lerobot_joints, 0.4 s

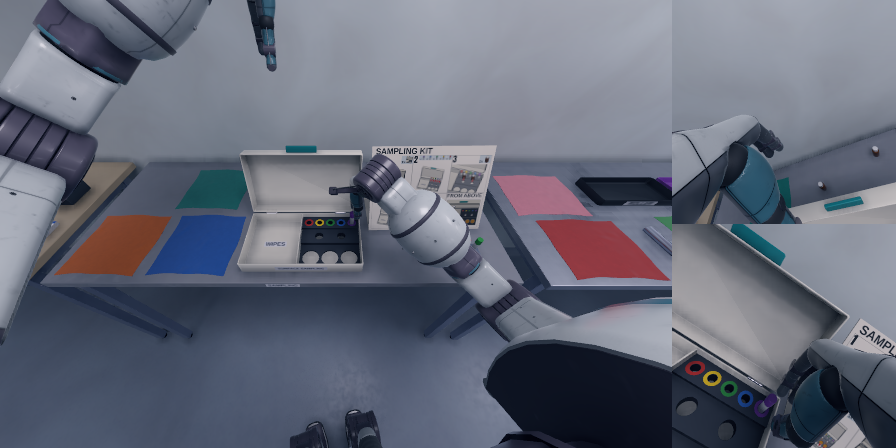R joints 33 33 -25 123 15 -98 47, 618 -210 130, 0 0 -100, 97 -24 0, 26, tips 22 35 153, 30 82 155, 6 81 154. L joints 99 17 -55 86 49 -104 51, 786 -21 529, -1 0 -100, -100 0 1, 119, tips 22 14 152, 30 -130 154, 6 -130 154. Torso joints 548. Base. Head -14 50. Camera 131 -18 673, 62 -16 -77, -24 -97 0
{"right_j1.pos": 33.2, "right_j2.pos": 33.1, "right_j3.pos": -25.5, "right_j4.pos": 123.0, "right_j5.pos": 15.1, "right_j6.pos": -98.1, "right_j7.pos": 47.4, "right_grip.pos": 22, "right_thumb_x.pos": 21.6, "right_thumb_y.pos": 34.7, "right_thumb_z.pos": 153.2, "right_index_x.pos": 30.3, "right_index_y.pos": 81.7, "right_index_z.pos": 154.7, "right_middle_x.pos": 6.0, "right_middle_y.pos": 81.5, "right_middle_z.pos": 154.4, "left_j1.pos": 98.6, "left_j2.pos": 16.7, "left_j3.pos": -54.6, "left_j4.pos": 85.5, "left_j5.pos": 49.3, "left_j6.pos": -104.4, "left_j7.pos": 51.2, "left_grip.pos": 100, "left_thumb_x.pos": 21.5, "left_thumb_y.pos": 13.6, "left_thumb_z.pos": 151.9, "left_index_x.pos": 29.9, "left_index_y.pos": -129.6, "left_index_z.pos": 153.6, "left_middle_x.pos": 5.8, "left_middle_y.pos": -130.2, "left_middle_z.pos": 154.5, "t1.pos": 548.4, "forward.pos": 0.0, "left.pos": 0.0, "turn_left.pos": 0.0, "pan.pos": -14.0, "tilt.pos": 50.0}

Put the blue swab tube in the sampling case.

{"right_j1.pos": 25.0, "right_j2.pos": 40.7, "right_j3.pos": -17.7, "right_j4.pos": 131.0, "right_j5.pos": 20.8, "right_j6.pos": -97.8, "right_j7.pos": 48.0, "right_grip.pos": 37, "right_thumb_x.pos": 21.6, "right_thumb_y.pos": 25.5, "right_thumb_z.pos": 153.2, "right_index_x.pos": 30.3, "right_index_y.pos": 89.9, "right_index_z.pos": 154.7, "right_middle_x.pos": 6.0, "right_middle_y.pos": 90.4, "right_middle_z.pos": 154.4, "left_j1.pos": 98.4, "left_j2.pos": 16.7, "left_j3.pos": -54.7, "left_j4.pos": 85.4, "left_j5.pos": 49.2, "left_j6.pos": -104.2, "left_j7.pos": 51.2, "left_grip.pos": 100, "left_thumb_x.pos": 21.5, "left_thumb_y.pos": 13.6, "left_thumb_z.pos": 151.9, "left_index_x.pos": 29.9, "left_index_y.pos": -129.6, "left_index_z.pos": 153.6, "left_middle_x.pos": 5.8, "left_middle_y.pos": -130.2, "left_middle_z.pos": 154.5, "t1.pos": 549.1, "forward.pos": 0.0, "left.pos": 0.0, "turn_left.pos": 0.0, "pan.pos": -14.0, "tilt.pos": 50.0}
